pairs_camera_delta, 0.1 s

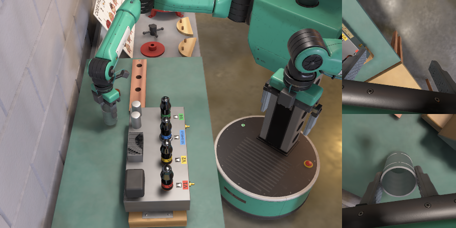R -241 -13 1404, 1 68 73, 73 50 -48, 53. L 287 9 907, 1 68 73, 75 48 -46, 110. Base. Camera 1094, -1 -68 -73

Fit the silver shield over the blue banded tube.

R: position x=+3 y=-31 z=-35 rotation rx=+0.0 ry=+1.7 rz=+1.8 grip=-10 | L: position x=+1 y=+0 z=+0 rotation rx=+0.0 ry=-0.1 rz=+0.1 | base forward=+0 left=+0 turn_left=+0.0
